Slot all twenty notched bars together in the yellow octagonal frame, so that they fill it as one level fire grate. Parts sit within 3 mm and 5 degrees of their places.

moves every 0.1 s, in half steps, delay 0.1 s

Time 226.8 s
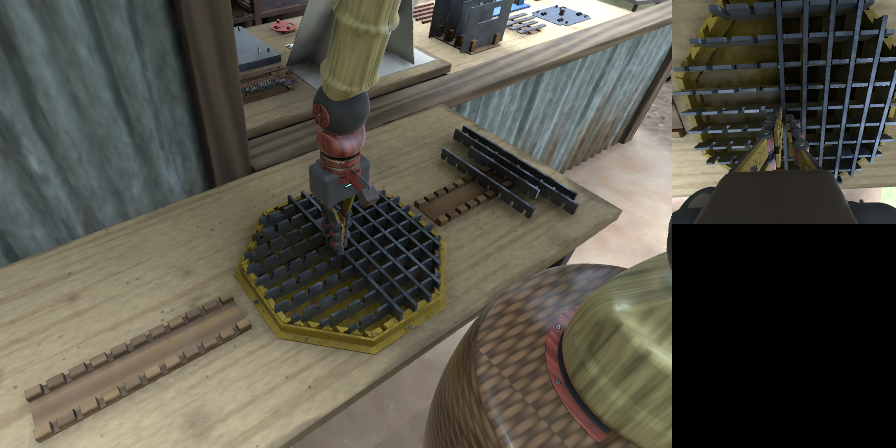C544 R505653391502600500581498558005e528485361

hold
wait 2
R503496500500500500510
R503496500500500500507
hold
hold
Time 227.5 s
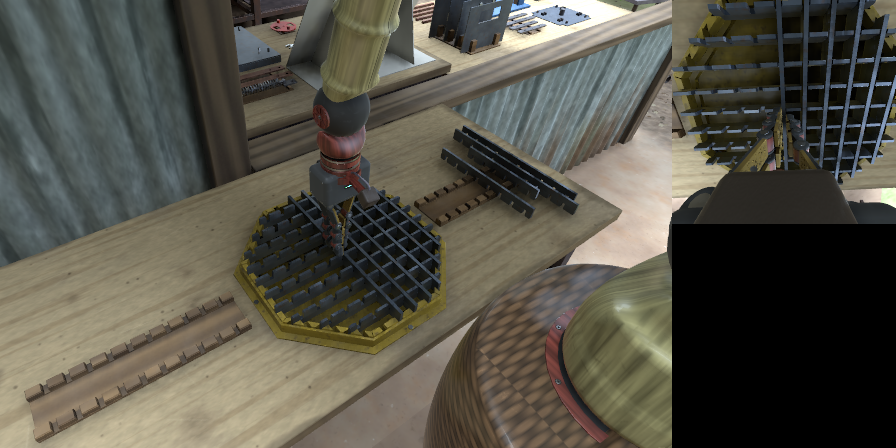C544 R505653391502600500581498558008e528485361

hold
hold
hold
hold
R507478501499500501505
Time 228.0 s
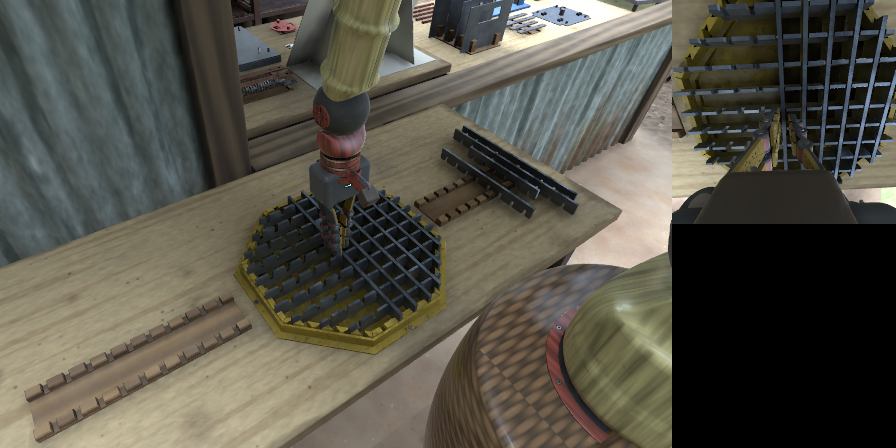C544 R505653391502600500581498558013e528485361

R514456506
R540442523
R565446537
R585458551
R592472558
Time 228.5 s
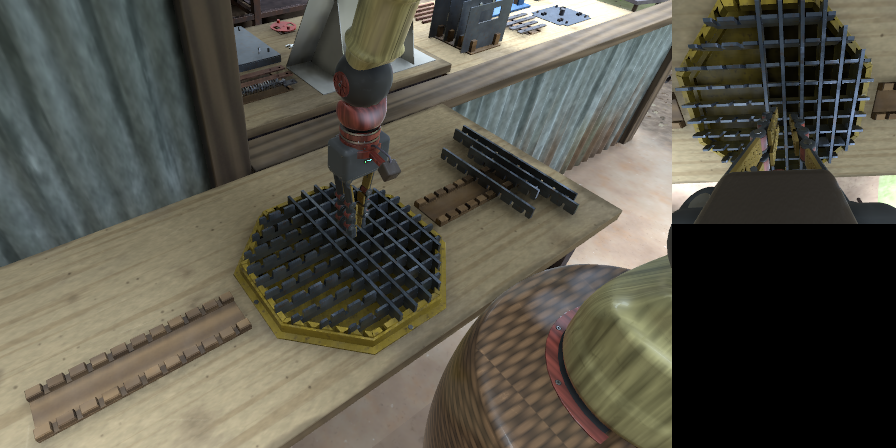C544 R517641398501600499581500558018e540477361

R595482561
R595488561
R595490561
R596492559501500499500
R596492559
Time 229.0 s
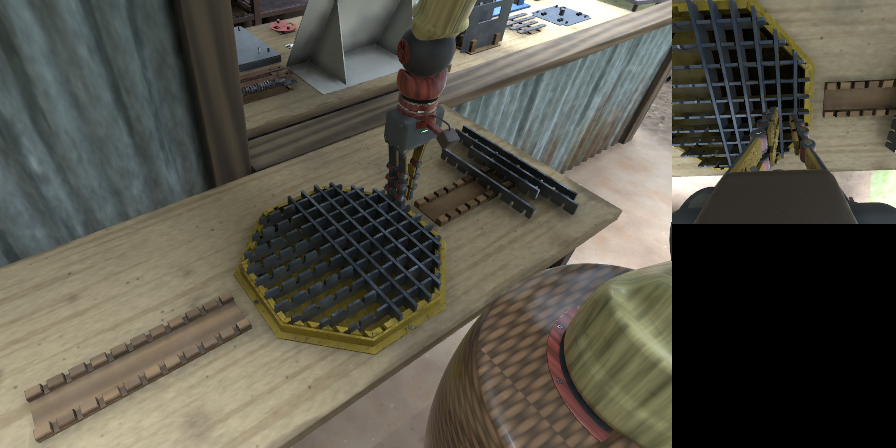C544 R540639414501600499581500558018e556476368

R596492559
R596492559
R595492558
R595492558
R594490559
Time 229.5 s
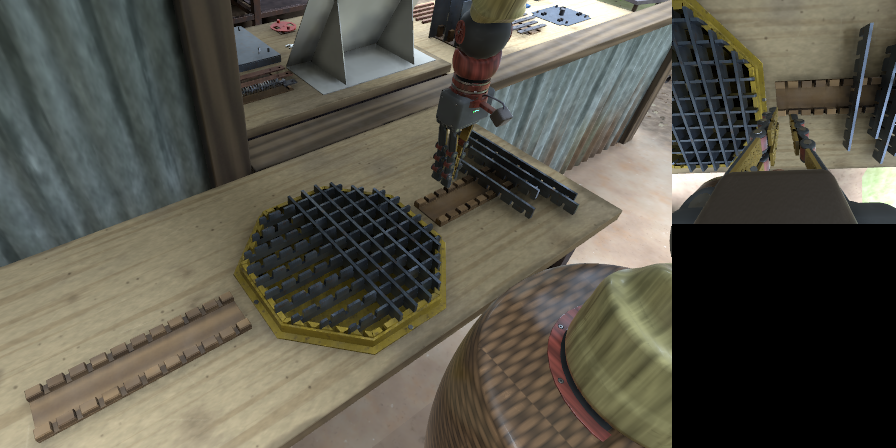C544 R565637429500600499581500558018e571478374

R594492559501500499500
R592490558
R589492555
R584490552503498500500
R565494539
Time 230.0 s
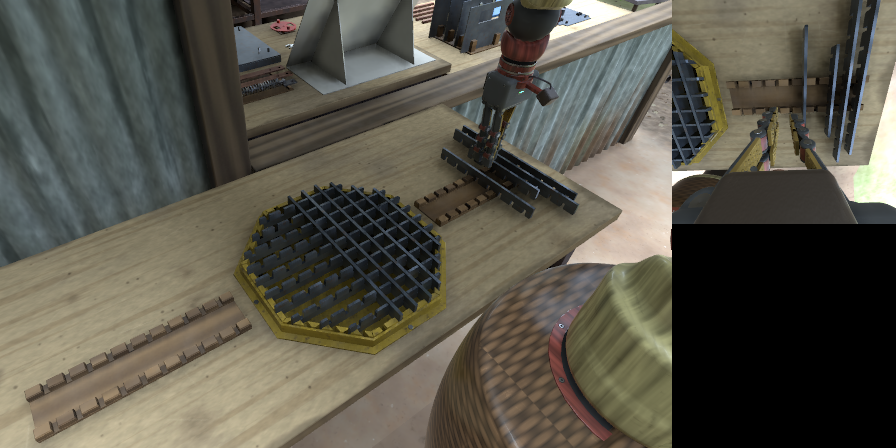C544 R588636444500600499581501559018e584483380

R545492525501500499500
R521496510
R506494503
hold
hold
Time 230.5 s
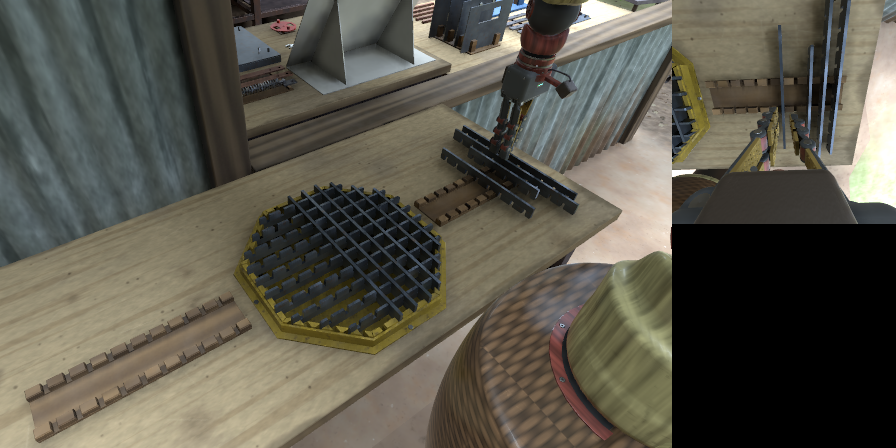C544 R594635448500600499581500559018e588485381

hold
hold
R499498496
R497498494
R497496494
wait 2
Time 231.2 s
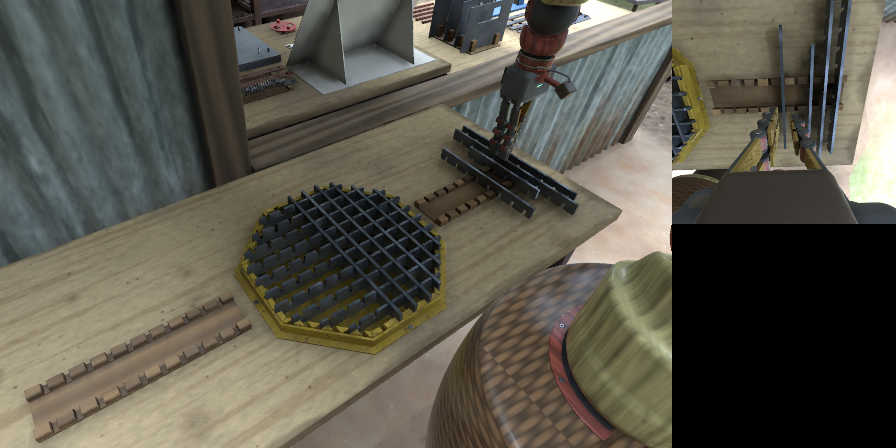C544 R594635448500600499581500559018e587485381

hold
R496510504
R492528509
R486550514
R486562517
R490564513
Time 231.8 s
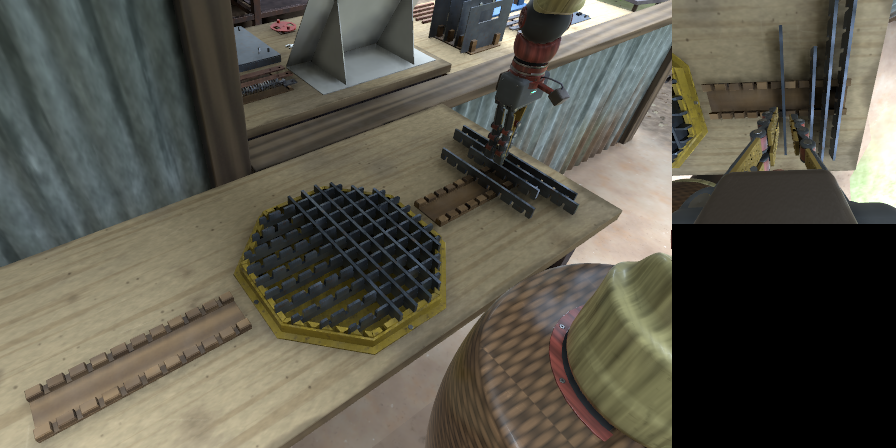C544 R592643451500600499581500559018e586492387

R494558506
R497542500
R499528499
R499512496
hold
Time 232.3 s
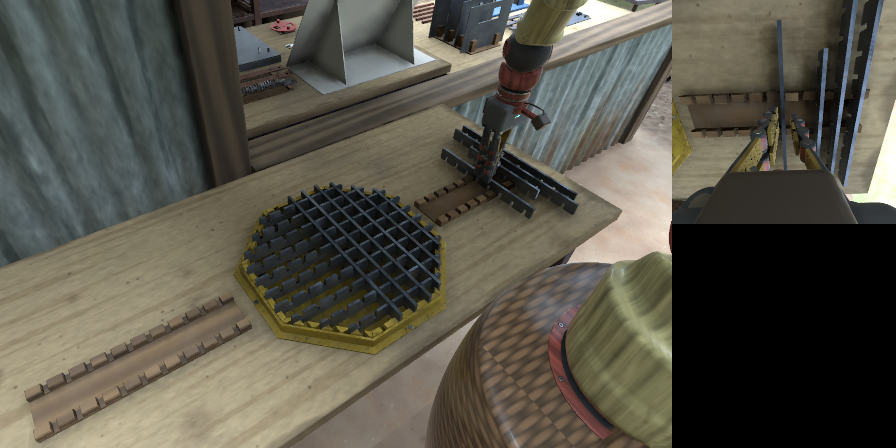C544 R591656452500600499581500559018e586500391

hold
R500496497500500500482
hold
hold
hold
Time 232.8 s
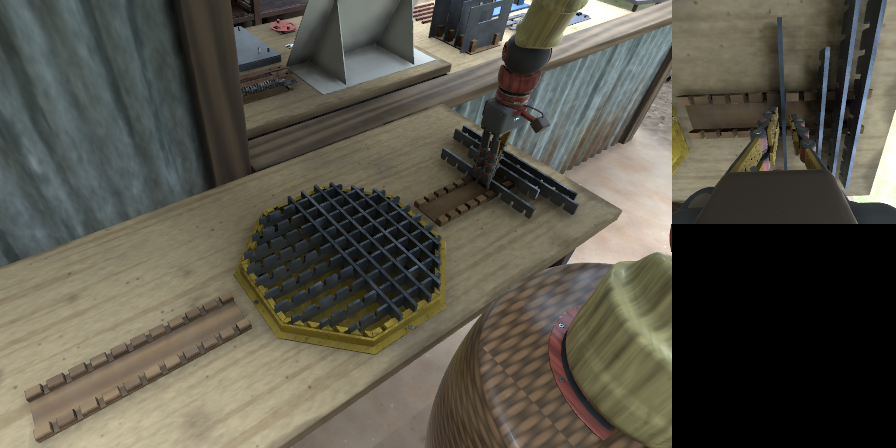C544 R591656452500600499581500559015e586500391

hold
hold
hold
hold
hold
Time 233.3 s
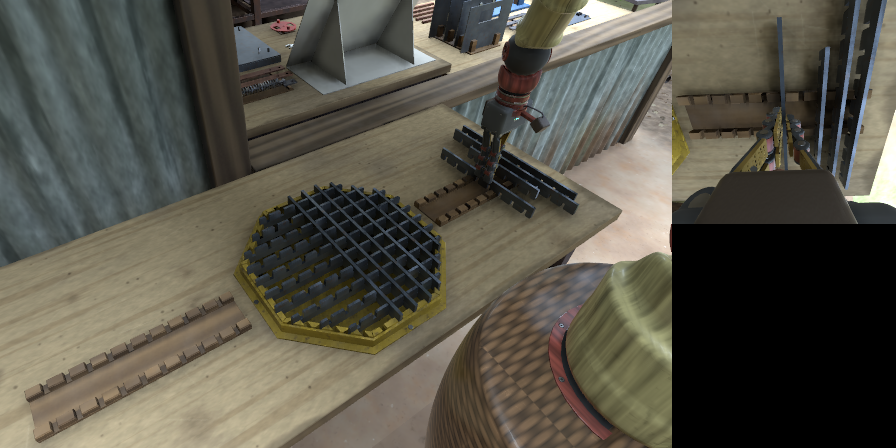C544 R591656452500600499581500559005e586500391

hold
R500476497
R497454497
R491422494
R480408483
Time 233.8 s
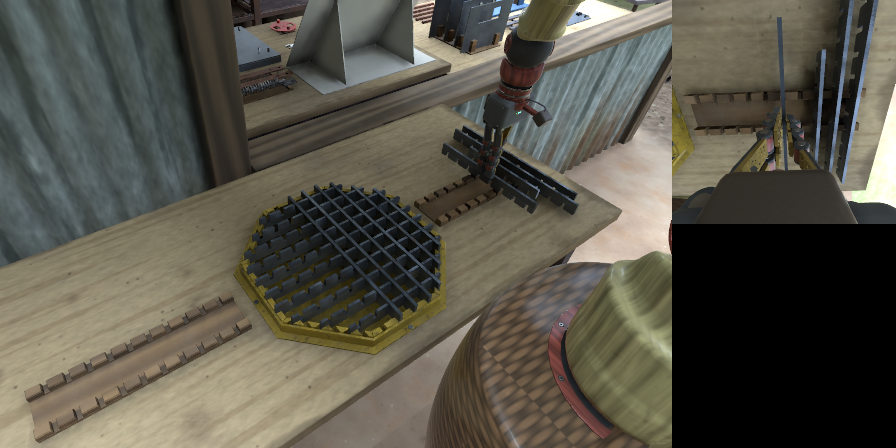C544 R590649452500600499581500559005e586495388

R455418466
R426442446500500500500
R411470434
R406482432
R406492432
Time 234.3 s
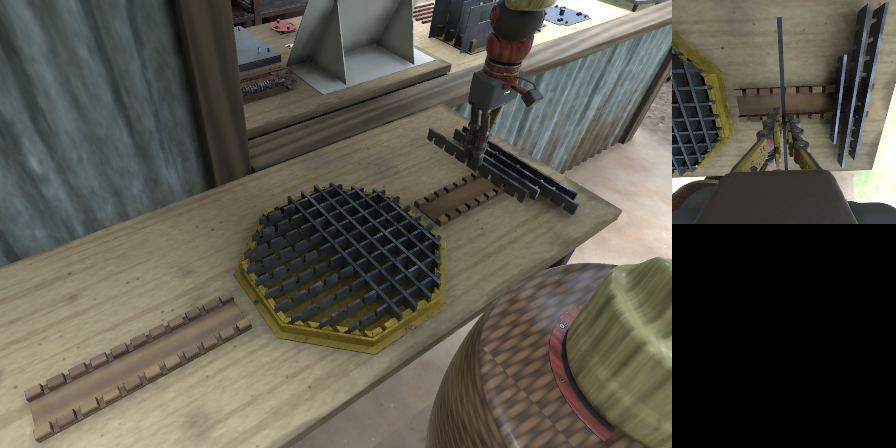C544 R573636439501600500581499558005e575481377

R408494434
R408496431
R408494431501500501500
R406494430
R405496431
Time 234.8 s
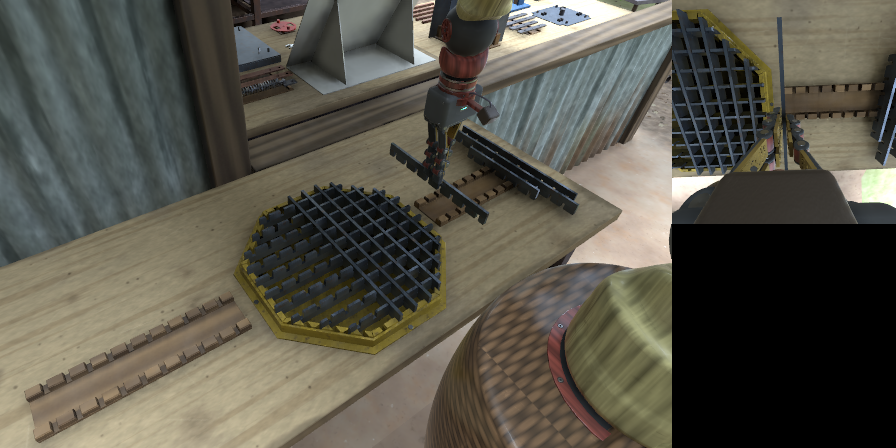C544 R549636422501600501581499558005e562476369

R404496432
R406496432
R406496432
R406496432
R406496432
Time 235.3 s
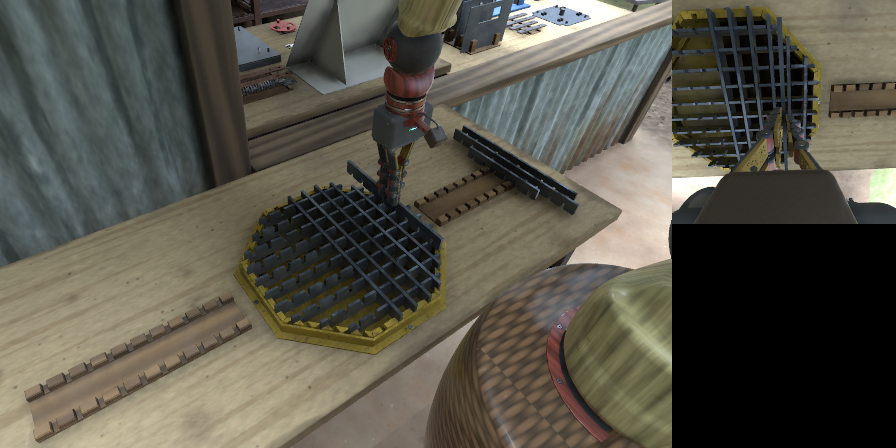C544 R525636405501600501581498558005e547474360

R408496431500500503500
R409496432
R409496432
R408498434
R408502434
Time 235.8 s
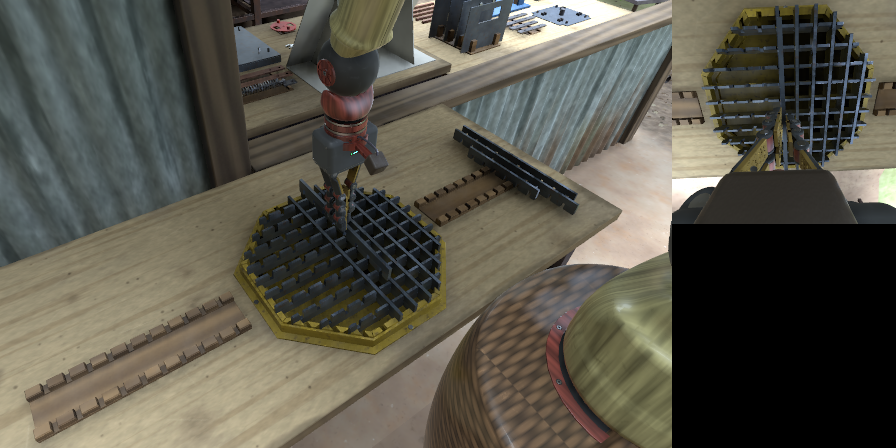C544 R501636388501600502581498558005e533474350

R412510438
R422522445
R448532462
R473534479
R493520493
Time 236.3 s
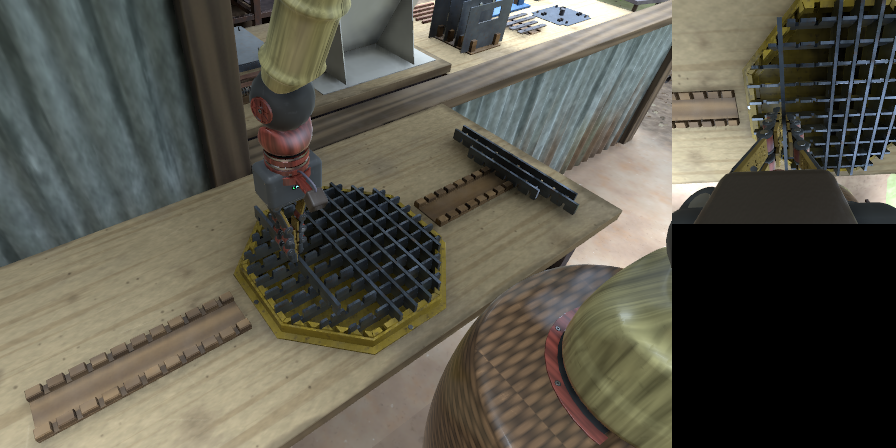C544 R485643376501600501581498558005e521479345

hold
R503494500
hold
hold
hold
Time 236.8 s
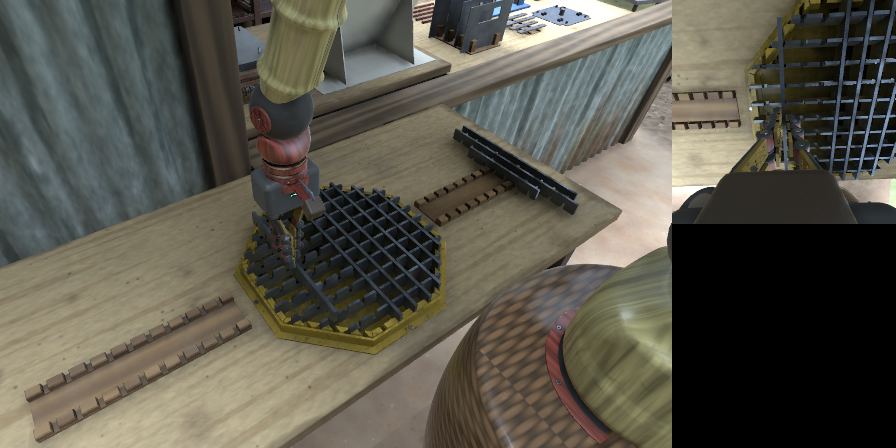C544 R484644375501600501581499558005e520480346

R503496503
hold
hold
hold
hold
R504502501
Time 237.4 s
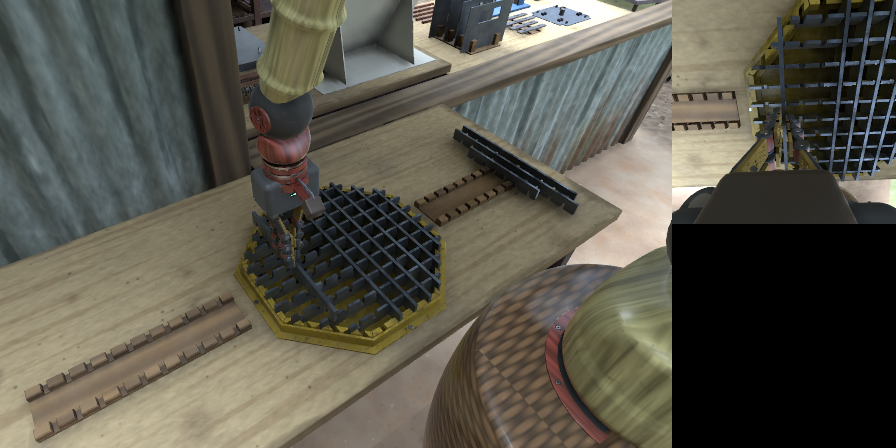C544 R484644376501600501581499558005e521480346

R507510501
R507518501
R503520500501500499500
R501520499
R501516499500500500500
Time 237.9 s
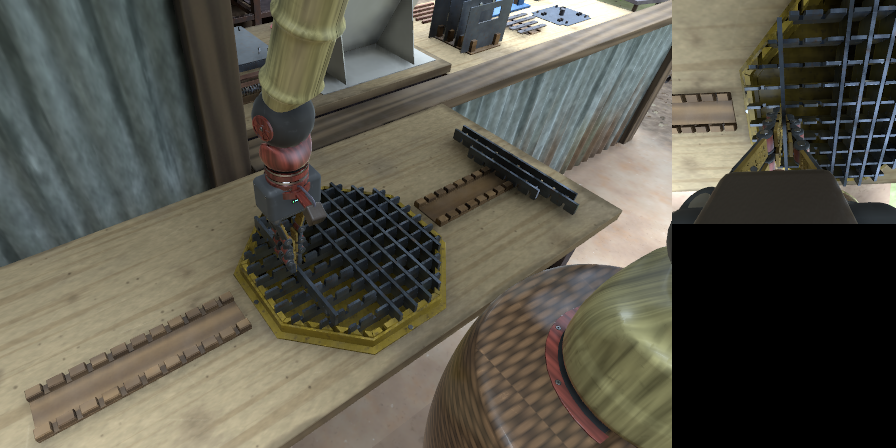C544 R485649376502600501581498558005e518484348

R499508496
R499500496
R507496499501500501500
R514496503
R510498501
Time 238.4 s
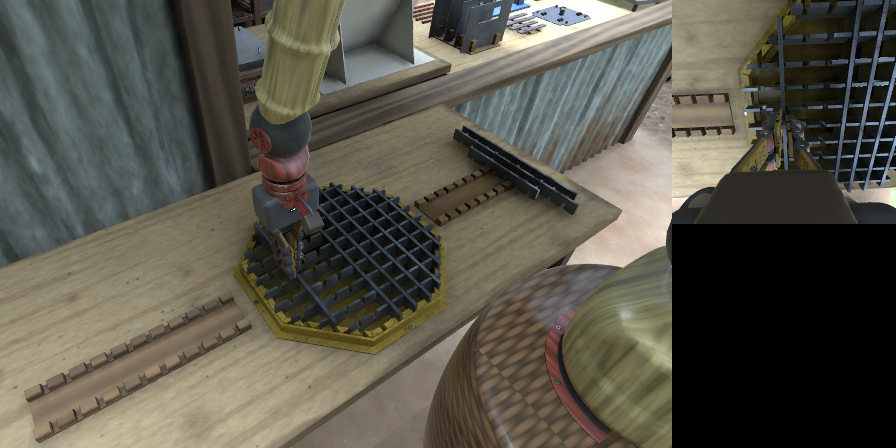C544 R485652376501600502581498558005e518485349

R504500499499500499500
R501502499499500496500
R500500500
hold
hold
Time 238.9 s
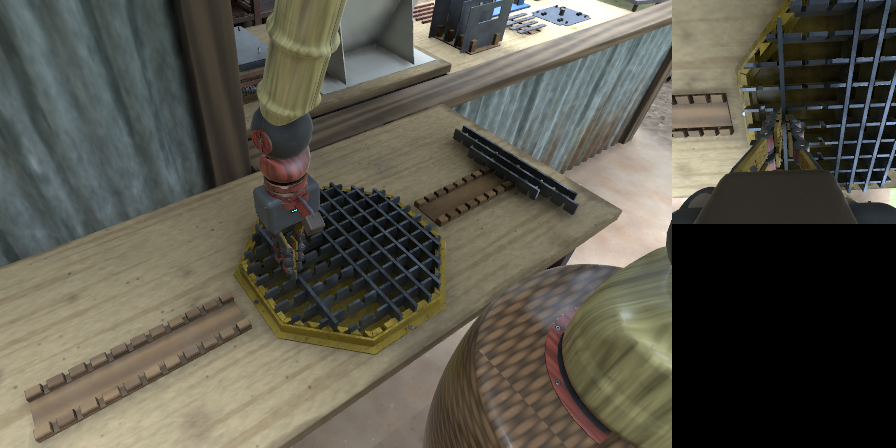C544 R485653376502600501581498558005e517487349

hold
Re486502514
hold
hold
R503498500500500500510
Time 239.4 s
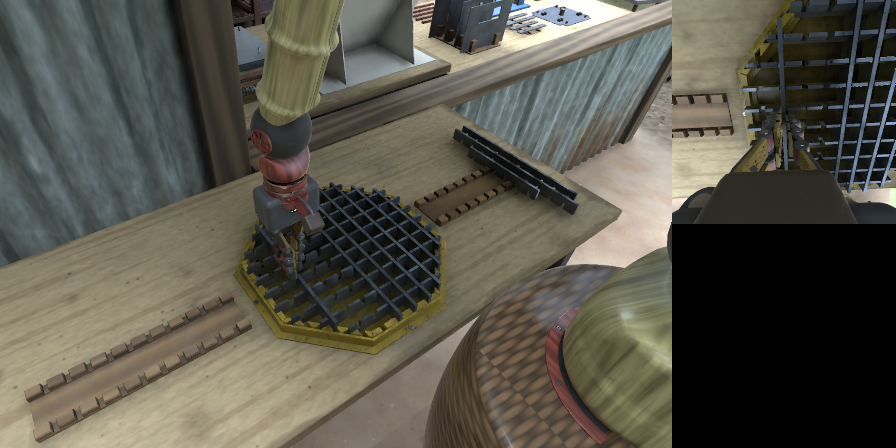C544 R485653376502600501581498558005e516486350

R504496499500500500507
hold
hold
hold
hold
hold
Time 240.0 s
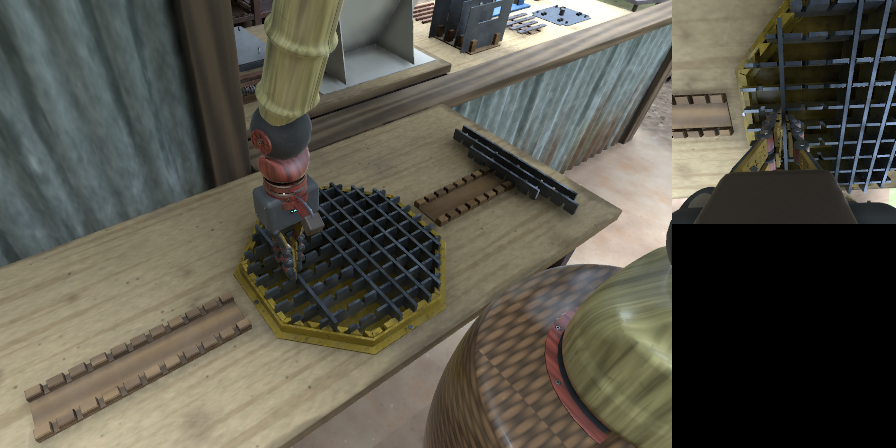C544 R485653376502600501581498558006e516486350

hold
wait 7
R504496499
hold
hold
hold
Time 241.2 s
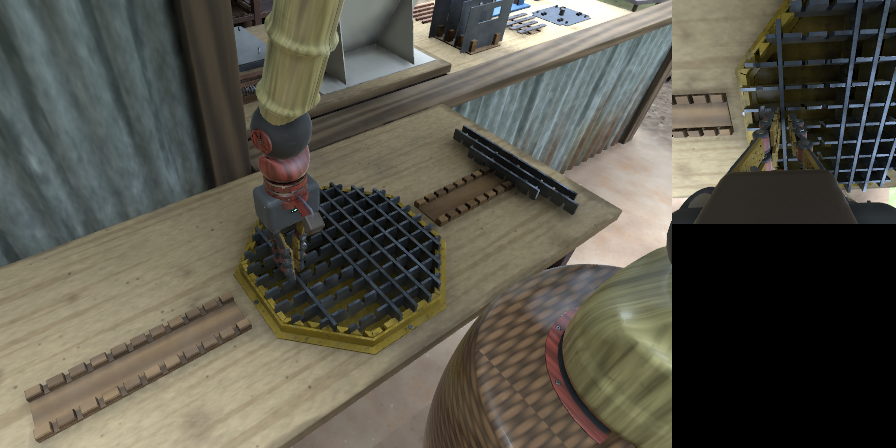C544 R485652376502600501581498558013e516486350

R507476501500500500505
R516456507
R542442523
R572448535
R591460548
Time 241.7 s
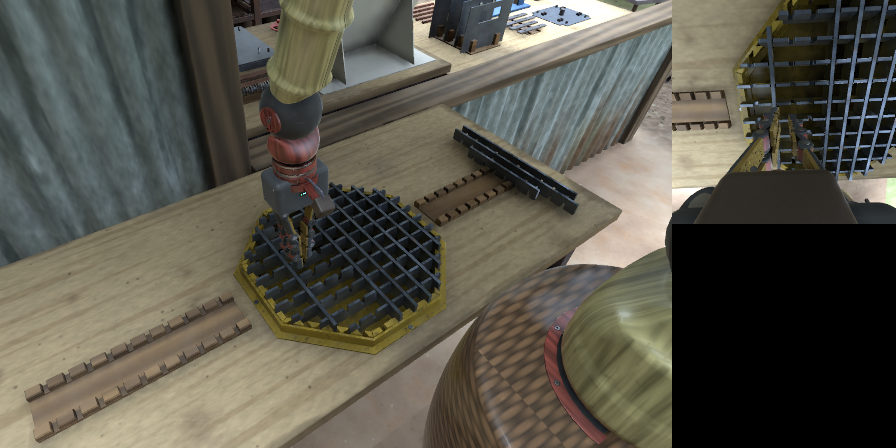C544 R493643380502600501581498558018e525478349

R598474555
R599484556
R601490555500500500500
R602494553
R603494555
